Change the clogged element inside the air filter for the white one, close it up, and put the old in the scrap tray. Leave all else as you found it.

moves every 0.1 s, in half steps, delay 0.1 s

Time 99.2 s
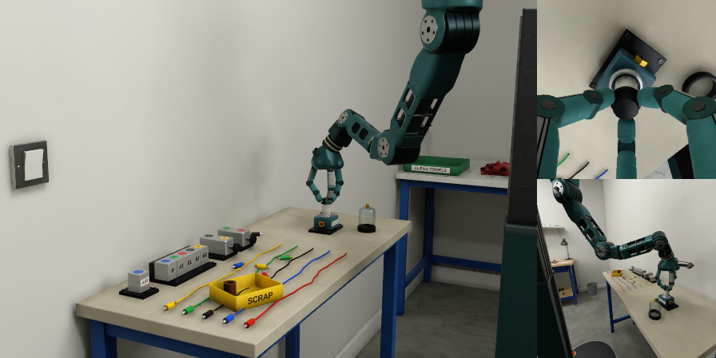C510 R541598738500600500598500482028t500477652i519511652m481511652e580547673

R498500501500388500500t500501501i498499500m501499501
R498498501500390500500t500503501i496498500
R500498500498396501500
R500498500498434501500t500505500i497498500m504498500
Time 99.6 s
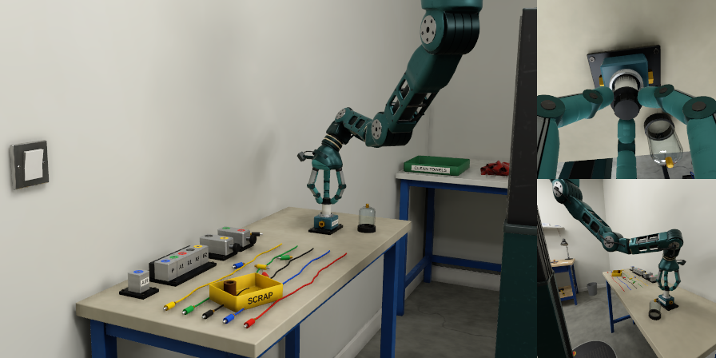C510 R541598738500600500581500559026t500478653i518510653m482510653e576535686

Rt500501499i498499499m502499499
Rt500505498i493496497m507496497
Rt500508496i489493494m511494494
R499500498500508500500t500504499i493496497m506496497
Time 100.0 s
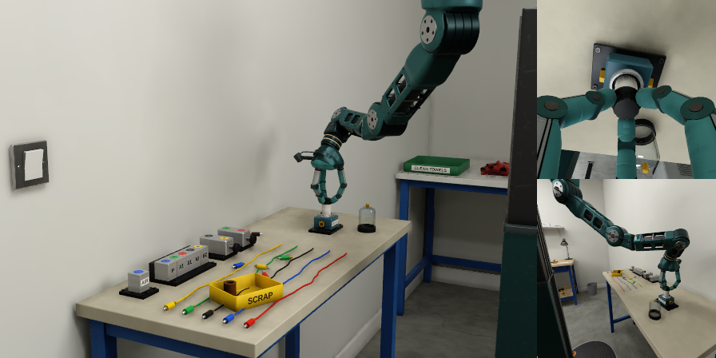C510 R541598738500600500574500567021t500481652i516509652m484509652e575533688

R500500500500546500500t500504498i492495496m507496496
R500500500502588499500t500505497i490494494m509495495
R500500500502608499500t500507497m510494495
R499500498501612502500t500508497i488493494m512493494
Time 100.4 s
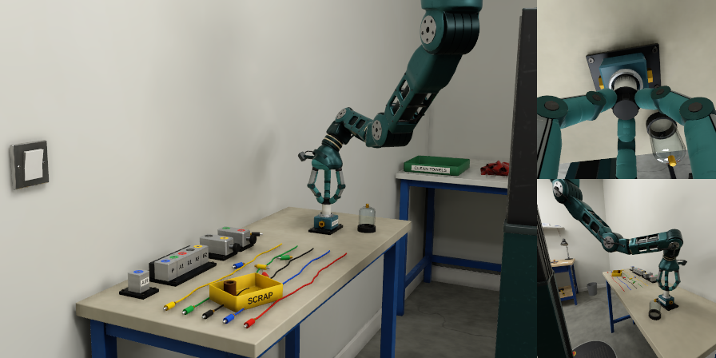C510 R541598738501600500598499519021t500481651i516509652m484509652e579543679

R499500498501612502500t500509496i487492493m513492493
R499500498500610500500t500507497i489494495m511494495
R500500500500610500500t500502499i496498498m504498498
R498500501503596501500t500499500i501500500m499501500
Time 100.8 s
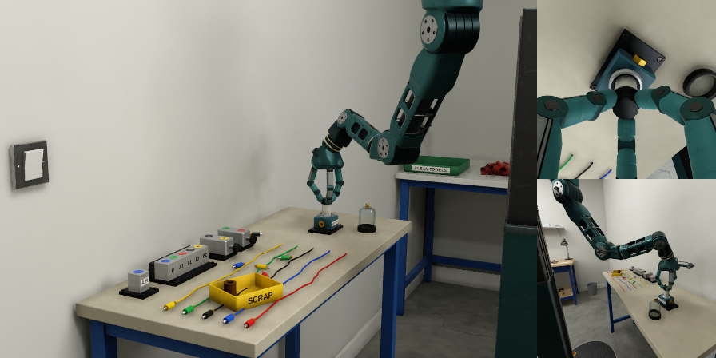C510 R541598738500600499580499440021t500481651i516509652m484509652e579551668

R498500501503520501500t500498500m498501500
R499500498500436500500t500498500i502501500m498501500
R502500499497396499500t500497500i502501500m498501500
R501502502498388501500t500497500i503502500m497502500
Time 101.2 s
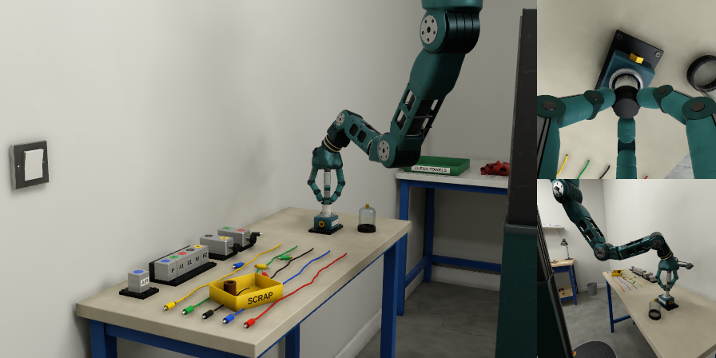C510 R541598738501600500592499461026t500478652i518510652m482510652e580549670

R499500503500388500500
R498498501500388500500t500501501i498499501m502499501
R500498500500388500500t500503501
R500500500498396501500i496498500
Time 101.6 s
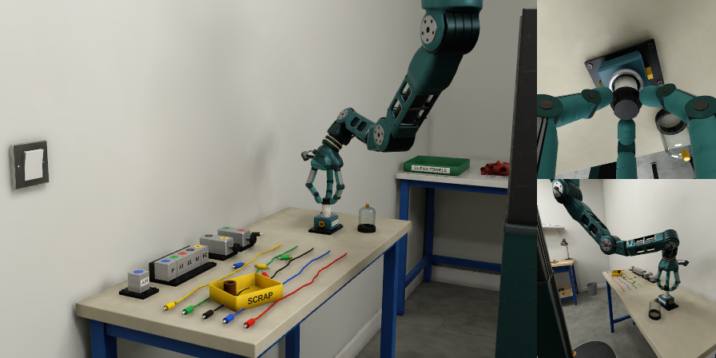C510 R541598738501600501590499543027t500477652i519511653m481511653e577539683

R500500500498436501500t500505500i497498500m503498500
R498498501498484501500t500502499i496498498m504498498
R500500500500542500500t500505498i491495496m508495496
R502500499502588499500t500508496i487493493m512493493
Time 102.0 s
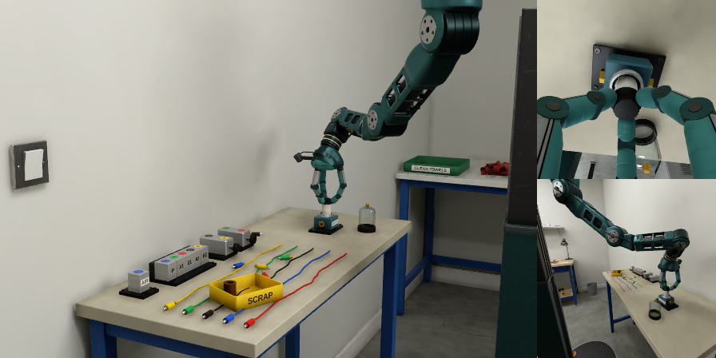C510 R541598738500600500583500556022t500480652i516509652m483510653e576536686

R501500497502608499500m513493493
R499500498501612502500t500510496i487493493m513492493
R499500498501612502500t500511495i486492492m515491492
R499500498501612502500t500508496i488493494m512493494
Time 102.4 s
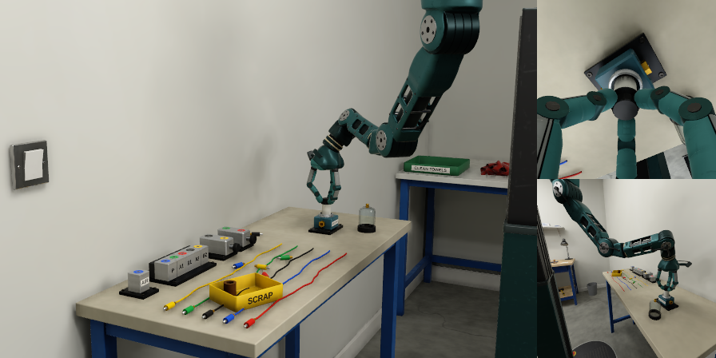C510 R541598738500600500598500478020t500481652i515509652m484509652e580548673

R499500498502612499500t500503499i496498498m504498498
R497498499502598499500t500499500i501500500m499500500
R498498501503520501500t500498500i501501500m499501500
R500500500500436500500t500498500i502501500m498501500
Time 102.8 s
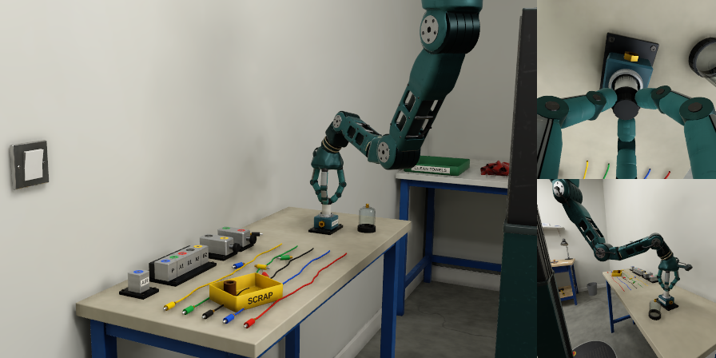C510 R541598738500600500571500430023t500480652i518510653m483510652e579552666

R503500501500396500500t500497500m497501500
R501500502500388500500t500495500i505503500m495503500
R499500503500388500500
R498500501500388500500t500502500i497498500m502499500
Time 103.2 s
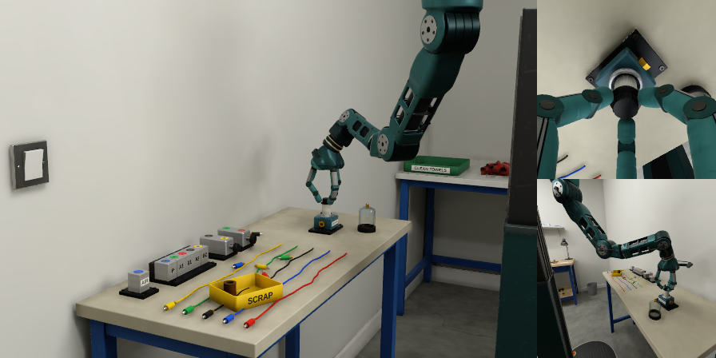C510 R541598738500600500600500503032t500475652i521512652m479512652e579545676

R498500501500388500500i496498500
R500498500500396500500
R500496500499436503500t500504500i497498500m504498500
R500498500498484501500t500504501i499500500
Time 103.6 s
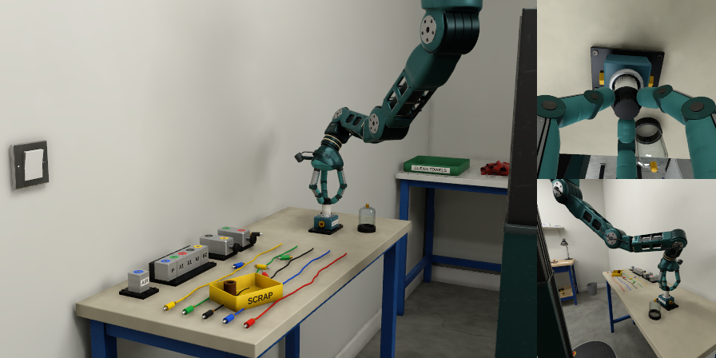C510 R541598738500600500575500566024t500479652i518510653m482510652e576534687

R500502500500542500500t500499500i499499499m501500500
R500502500502588499500t500502499i494496497m505497498
R502500499500610500500t500507496i488493494m511493494
R499498498500612500500t500512494i484491491m516491491
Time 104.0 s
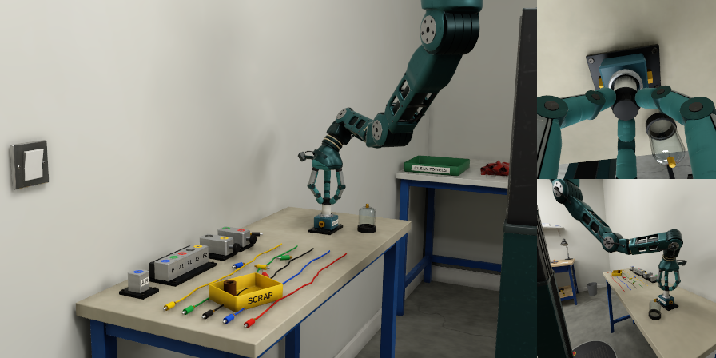C510 R541598738500600500598500519021t500480652i516509652m484509652e579543679

R499500498500612500500
R499500498503612501500t500508496i488493494m511494494
R499498498503612501500t500502499i496498498m504498498
R498498501503596501500t500499500i501500500m499500500
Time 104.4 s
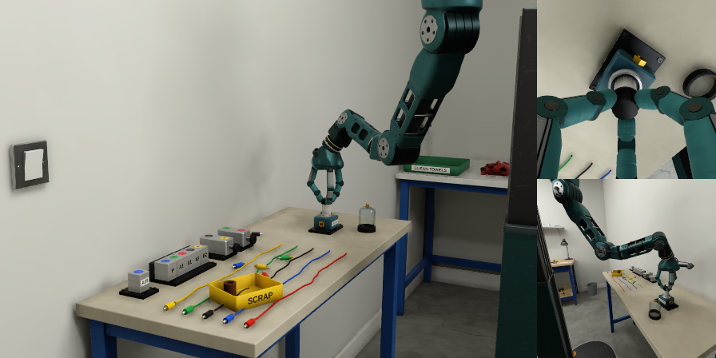C510 R541598738500600500580500440021t500480652i516509652m484509652e580551667

R498498501500520500500t500498500i501501500m499501500
R498500501500436500500t500498500i502501500m498501500
R501500502500396500500t500497501i502501500m498501500
R500500500500388500500t500496500i504502500m496502500
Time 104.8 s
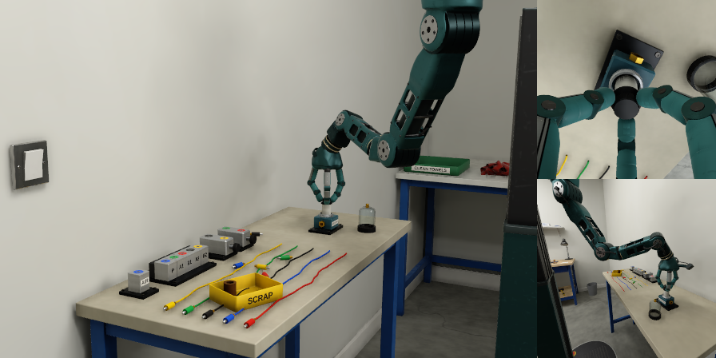C510 R541598738501600500592499461026t500478652i518510652m482510652e580549670

R500500500498388501500t500497500i504502500m496502500
R500500500498388501500t500502500i498499500m502499500
R498498501500388500500m504498500
R498498501500396500500
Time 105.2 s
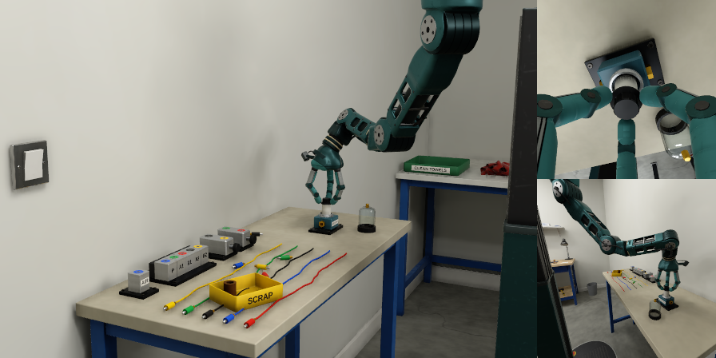C510 R541598738501600500590499543027t500477652i519511652m481511652e577539683

R500498500498436501500t500504500i497498500m503498500
R500498500498476501500t500504500i500500501
Rt500501500i498499499m502499499
Rt500503498i492496496m507496496
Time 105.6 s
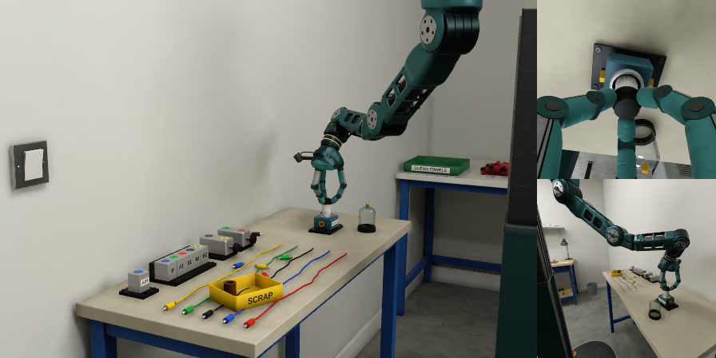C510 R541598738500600500574500567023t500480652i518510653m483510653e575533688

R500500500500510500500t500508496i486492493m513493493
R500502500500548500500t500509496i486492493m513492493
R500500500502588499500
R500500500502608499500t500509496i487492493m514492493
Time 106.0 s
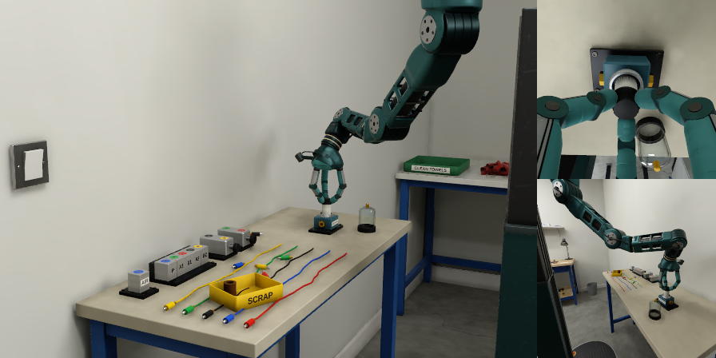C510 R541598738501600500592500539020t500481651i516509652m484509652e578539682

R500500500501612502500t500510495i485491492m515491492
R500502500501612502500
R500502500500612500500t500507496i489494494m511494494
R500500500500612500500t500502499i496498498m504498498
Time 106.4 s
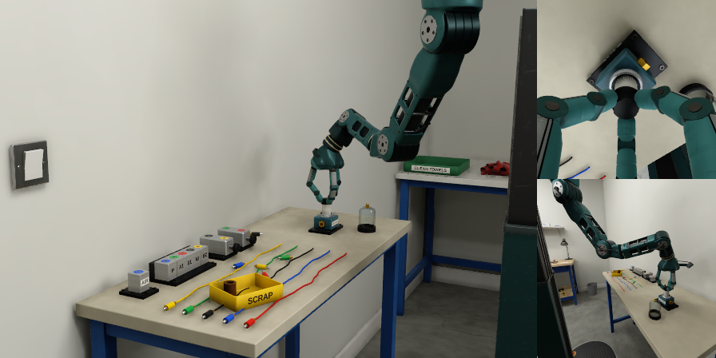C510 R541598738500600500591500458020t500481651i516509652m485509652e580549670

R500500500503596501500t500499500i501500500m499500500
R498500501503522501500t500499500i502501500m499501500
R499500498500444500500t500498500i502501500m499501500
R500502500499406498500t500497500i502501500m498501500
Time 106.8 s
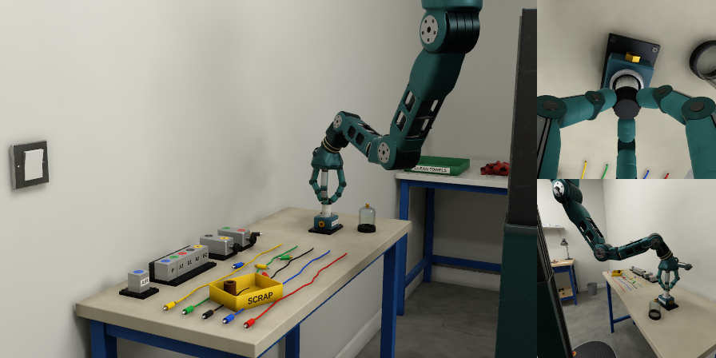C510 R541598738500600500581500441024t500479651i518510652m483510652e580551667

R501502502500398500500t500500501i501500500m502499500
R501500502498398501500t500502501m503498500
R500498500498406501500
R497498499500440500500t500504500m500500501
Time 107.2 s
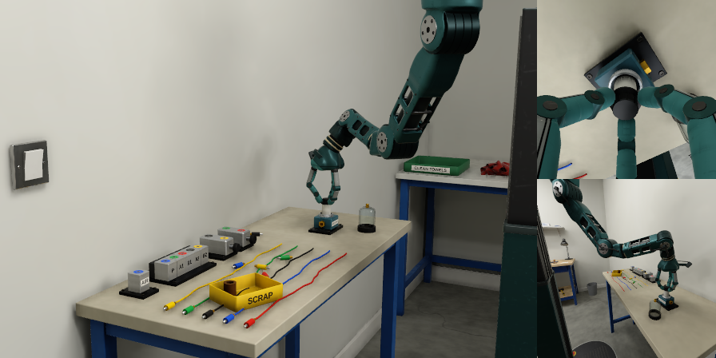C510 R541598738500600500599500511024t500479652i519511652m484509652e579544677

Rt500502499i497498499m503498499
Rt500506497i491495496m509495495
Rm510494495
Rt500504498i493496497m508495496
Rt500505498i492495496m509495495
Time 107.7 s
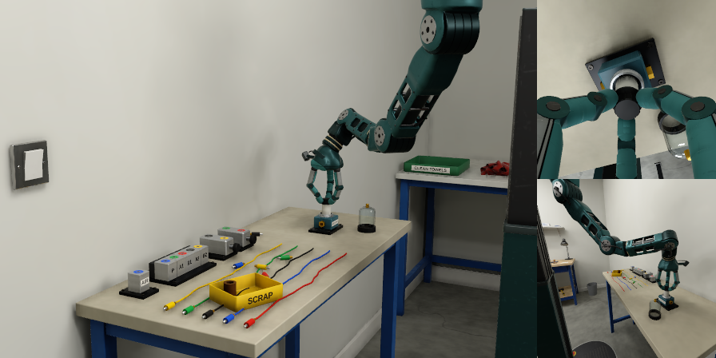C510 R541598738500600500598500520021t500482651i517510652m484509652e579543679

Rt500507497i490494495m511494494
hold
R501498502t500506497
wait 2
R501498502500540500500t500511495i484491491m517490490
R501498502500584500500t500517491i478487486m524486484
R500498500501600502500t500516492i480488488m523486485
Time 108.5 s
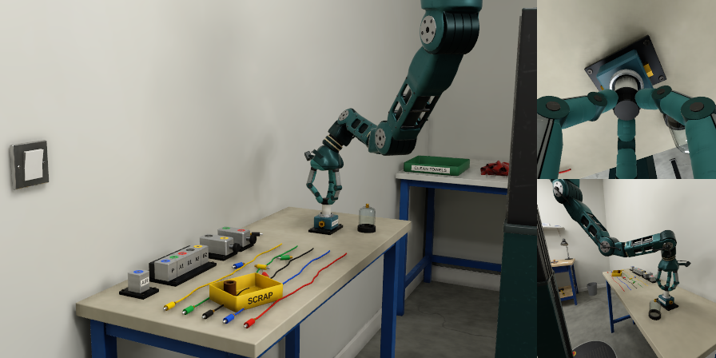C510 R541598738501600500599499490020t500482651i516509651m484509652e580546674

R500498500501600502500t500517491i478487486m525485483
R500498500500602500500t500515492i480488487m523486485
R500498500500596500500t500512495i484491491m519489489
R500496500503560501500
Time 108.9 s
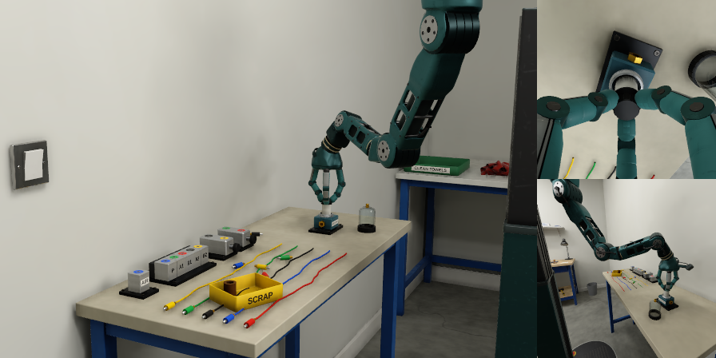C510 R541598738500600499567499426019t500482651i516509651m484509652e579552666

Rt500512494i483491491m520488488
Rt500515492i481489488m522486485
Rt500517491i478488486m524485483
Rt500514493i482490490m520488488
Rt500505498i494496497m507496497
Rt500499500i501500500m499500500
Rt500498500i501501500m499501500
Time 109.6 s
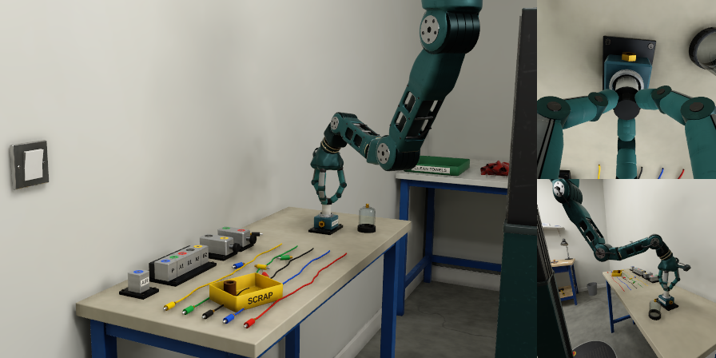C510 R541598738500600500560500420020t500482652i516509651m484509652e578552665

R502494499500500500500t500498500i502501500m498501500
R504480498498490501500t500497500i502501500
R506466499498478501500t500494500i505503500m494503499
R521470498500468500500t500489501i510506501m490506500
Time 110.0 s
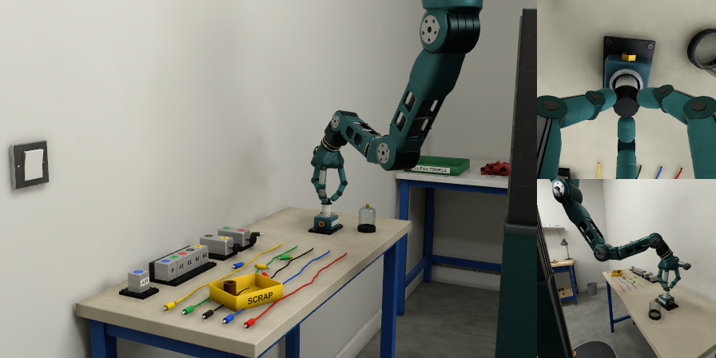C510 R541595738500600500564500423026t500479652i519511652m482511653e579551666

R541484496500464500500t500484501i514508501m486508500
R554496494499462498500t500485500i513508500m487508500
R558502494499462498500t500490500i509505500
R560504493498462501500
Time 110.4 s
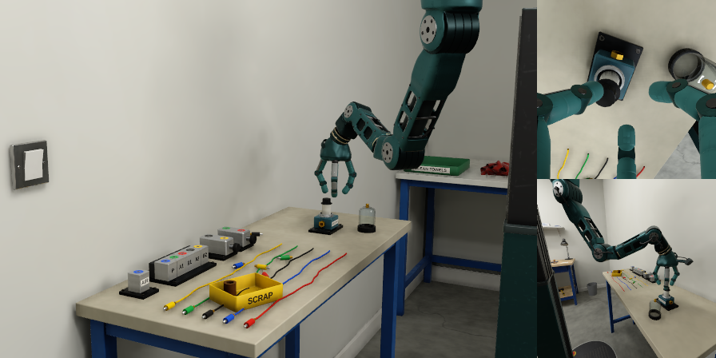C510 R550592738500600501582500443058t500462652i532519652m468519652e584552667

R560504493498462501500
R559504496500462500500
R559504496500464500500
R556502495499466498500
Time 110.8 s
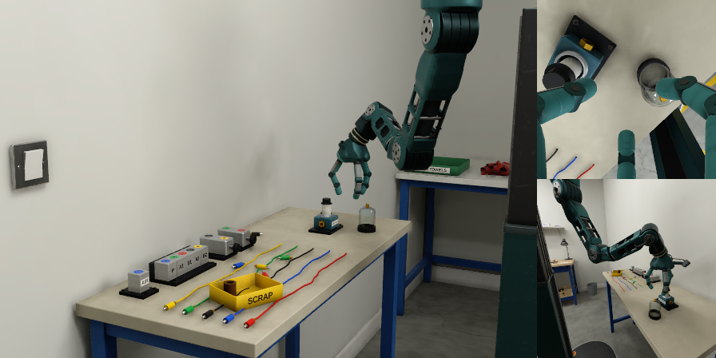C510 R563592736499600501595501469064t500459652i535520652m465520652e591552668

R547502495499468498500
R529502498500480500500
hold
hold
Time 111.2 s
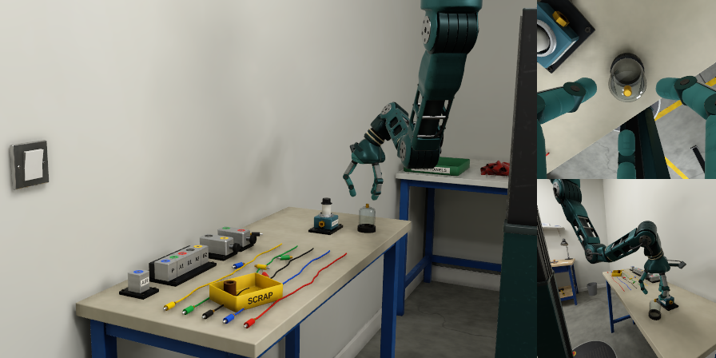C510 R572593736499600501599501487064t500459652i535520652m465520652e593552669

hold
hold
hold
R502500499
hold
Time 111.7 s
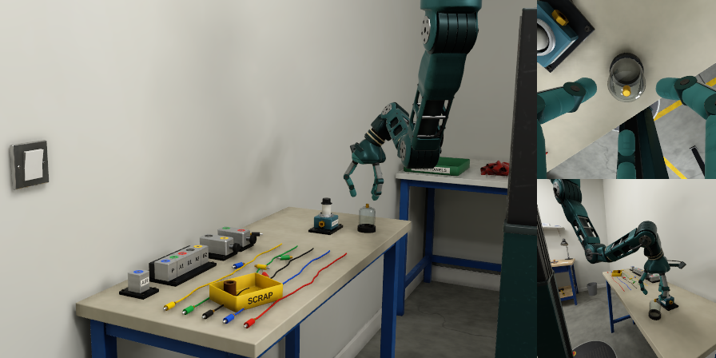C510 R572593736500600501599500487064t500459652i535520652m465520652e593552669

hold
hold
R499520498t500502500i497499500m503499500
R499542498t500508498i491495498m509495498
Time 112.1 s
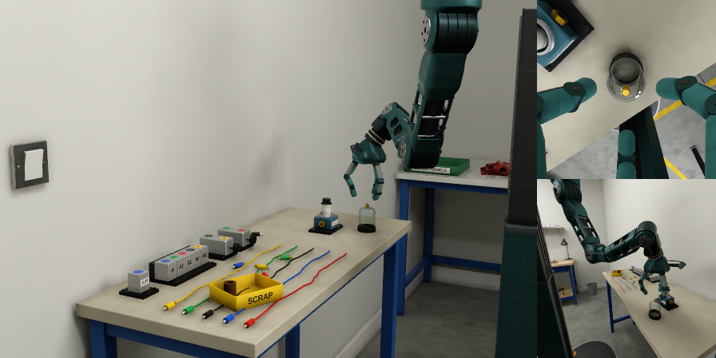C510 R572595735500600500599500487064t500460652i535520652m465520652e593552669

R499556498t500503499i496498499m504498499
R500560500t500499500i502501500m499501500
R500562500i505503501
R500556500499500498500
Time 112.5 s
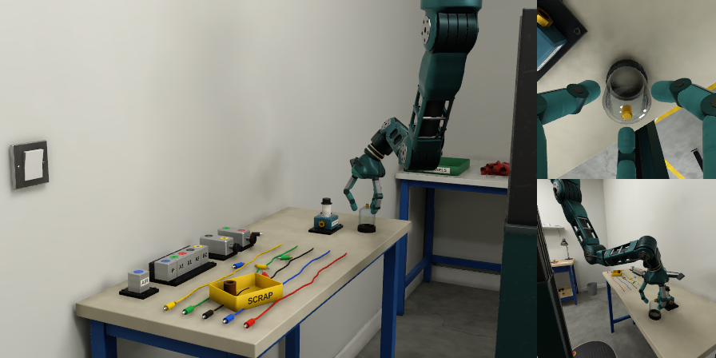C510 R572607735500600500599500487059t500462652i533519652m468519652e594553667

R501544497
R500530500t500502500i498499500m502499500
R500516500t500508500i493496500m507496500
Rt500501500i498499500m502499500
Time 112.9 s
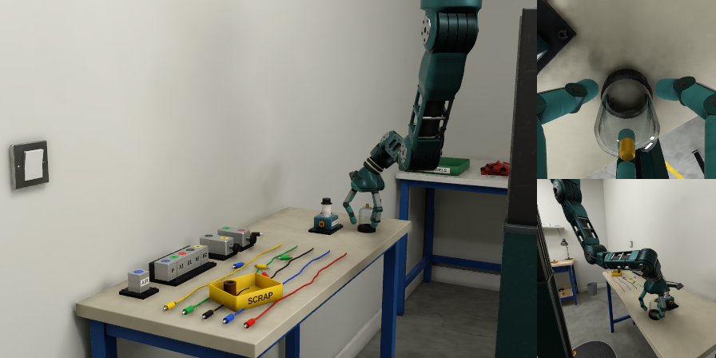C510 R572615735501600500599499487057t500464652i532518652m468518652e593553668

Rt500508498i490494497m510494497
Rt500503500i498499500m502499500
Ri497498501m503499501
Rt500501500i497498500m503498500
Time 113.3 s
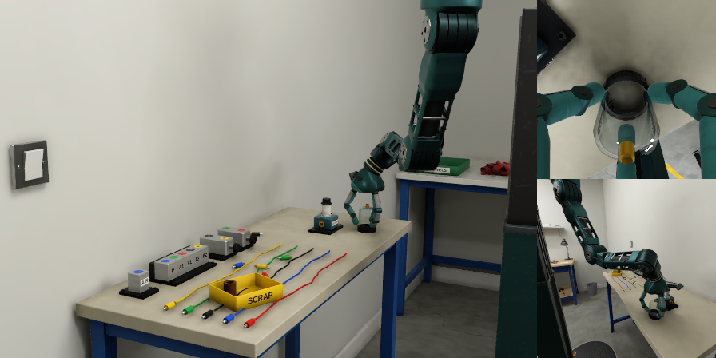C510 R572614735500600500599500487047t500468652i528516652m473516652e593553667

Rt500509497i486492495m513492495
Rt500516493i478487489m522488489
Rt500518493i477487489m522487489
hold
R500496500t500516494
R500476500500492500500i479488490
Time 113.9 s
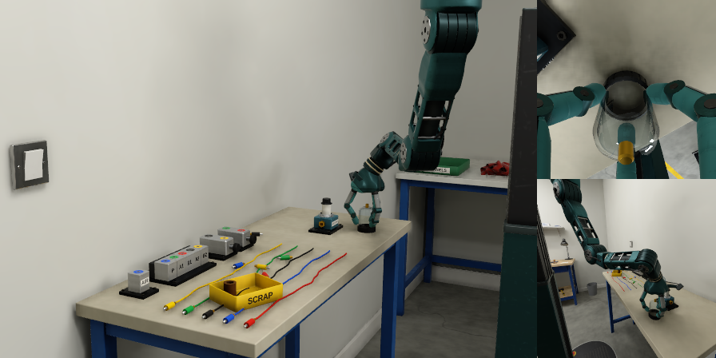C510 R572614735500600500599500487044t500469651i526515651m474515651e593553667

R500450500500484500500
R500424500500478500500
R497410499500474500500
R489410501498470501500
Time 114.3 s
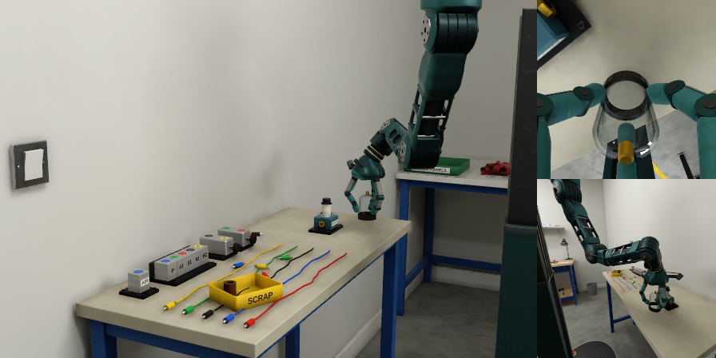C510 R571600735500600501600500502044t500469651i526515651m474515651e593551670

R476422501498468501500
R457446505500466500500
R444470505499464498500
R431488507497464499500
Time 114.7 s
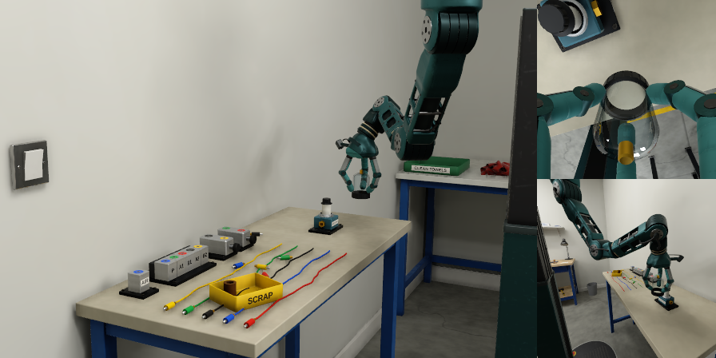C510 R563587736501600500596499527044t500469651i526515651m474515651e589546677

R425496508498464501500
R422500507500464500500
R427498507500466500500
R439498505501474502500
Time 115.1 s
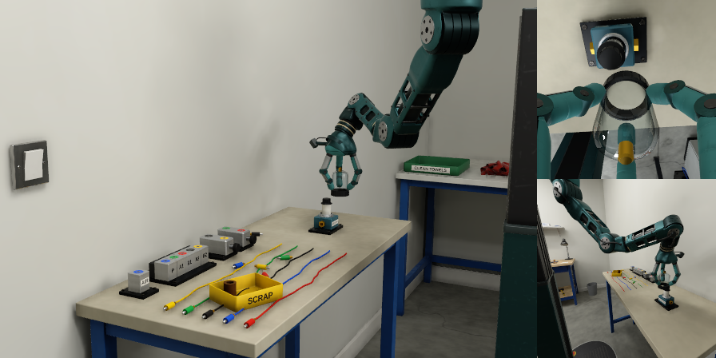C510 R547587738501600499585499552044t500469651i526515651m475515651e580538684

R456498503501482502500
R479500502501490502500
R496500500500496500500
hold
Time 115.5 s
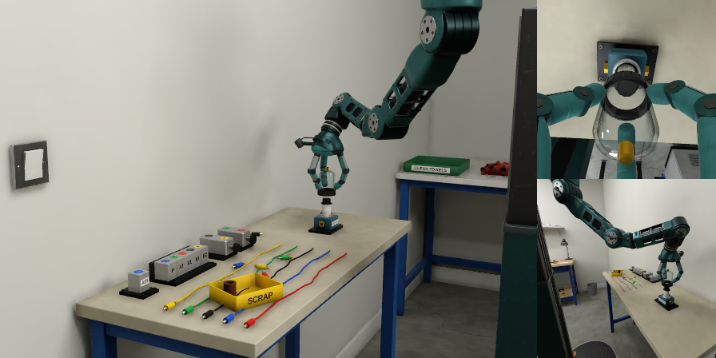C510 R541587738500600500580500559044t500469651i526515651m475515651e576535686

hold
R500518500501496502500
R500540500501492502500
R500552500500490500500
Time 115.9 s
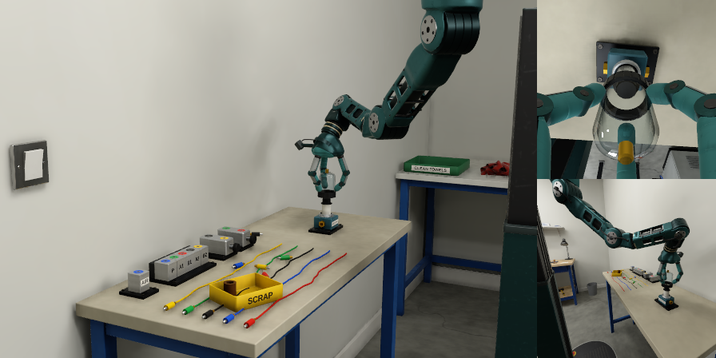C510 R541591738500600500578500562044t500469651i526515651m475515651e576535686

R499550503500490500500
R499542503500492500500
R500530500500494500500
R500520500
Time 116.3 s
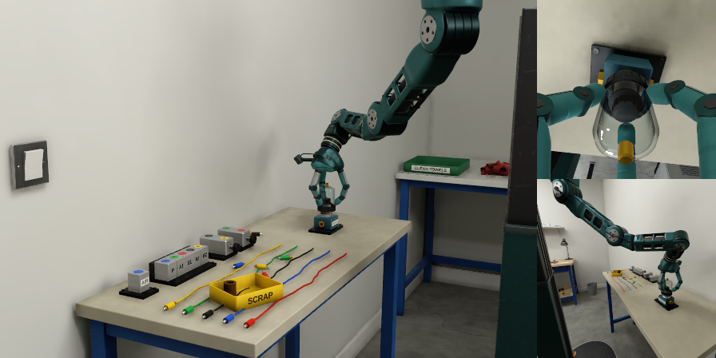C510 R541601738500600500575500567044t500469651i526515651m475515651e575532689

R501516497
R502510499
hold
hold
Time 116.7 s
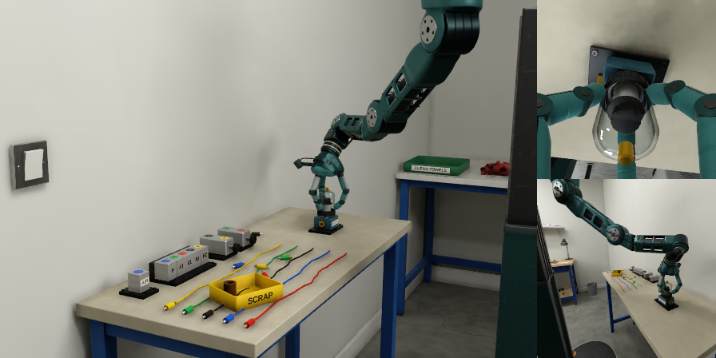C510 R541603738500600500574500567043t500469651i526515651m475515651e575532689

R501502502500546500500
R501502502500594500500i480488490m520488490
R500502500500612500500
R500502500500612500500t500515495i481489491m519488491
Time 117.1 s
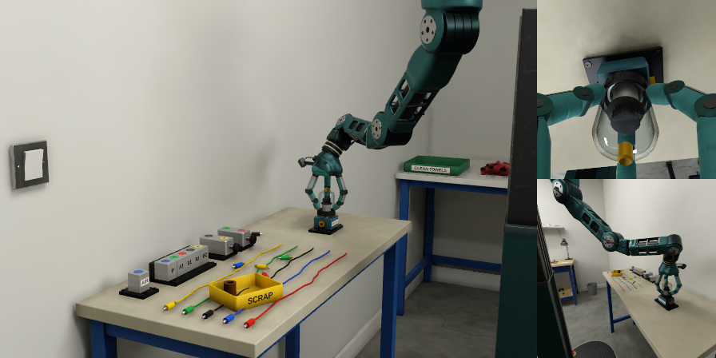C510 R541603738500600500598500519043t500469651i525515651m474515651e579542680

R500502500502612499500
R500502500502614499500t500511496i486492494m515491494
R500502500503614501500t500504499i495497499m505497499
R501502502503598501500t500499500i501500500m499500500
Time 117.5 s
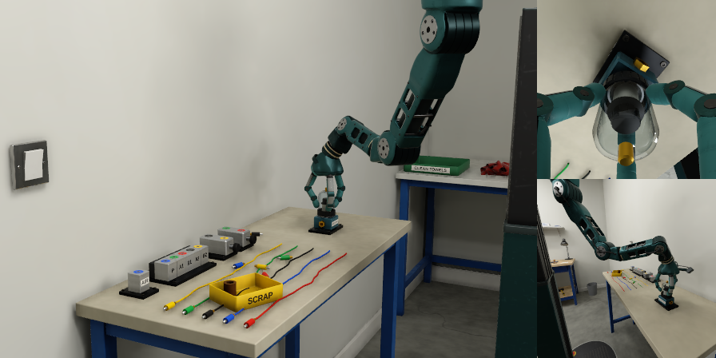C510 R541603738500600499580500440044t500469651i526515651m474515651e580551667

R501502502502520499500t500499500
R500502500500438500500t500498500i502501500m499501500
R500500500500396500500t500498500i502501500m499501500
R499498503500388500500
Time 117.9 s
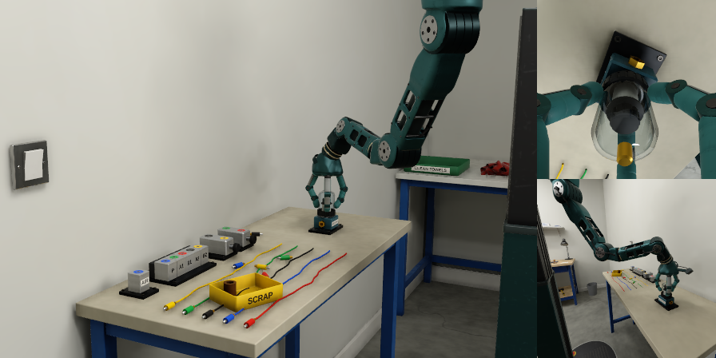C510 R541603738500600500592500461049t500466652i528516652m472516652e580550670

R499498503500388500500
R498496501500388500500t500501501i499500501m501500501
R498496501500388500500t500503501i498499501m502499501
R498498501498396501500
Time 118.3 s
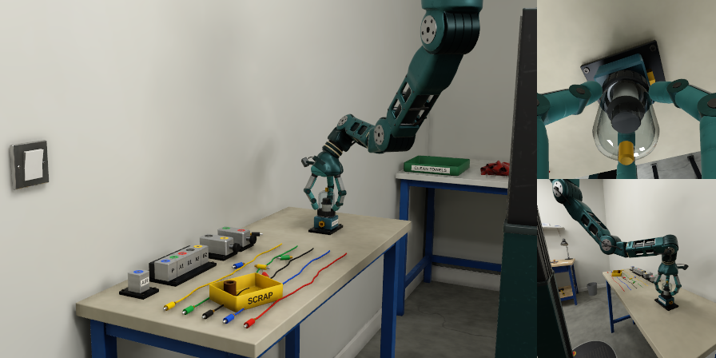C510 R541603738501600501590499543049t500466652i528516652m472516652e577539683

R498498501498436501500t500501500i498499500m502499500
R500498500500484500500t500507497i490494496m510494496
R502500499500542500500t500514495i482490492m519489492
R501500497500588500500t500517493i479488490m522487489
